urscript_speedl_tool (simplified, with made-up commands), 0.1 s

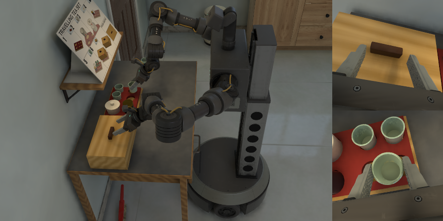R -270 1229 1558, -64 77 6, 10 0 100, 50. L -307 1169 1156, -82 57 8, 10 0 100, 72. Base. Camera 2083, -4 68 73, 100 6 0

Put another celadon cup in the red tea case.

right: speedl(in_tool([0.005, -0.098, 0.036, 0.00, 0.00, 0.00]), a=5)
right: rq_move(145)
left: speedl(in_tool([0.000, 0.000, 0.000, 0.00, 0.00, 0.00]), a=5)
left: rq_move(88)
set_base([0.000, 0.000, 0.00])
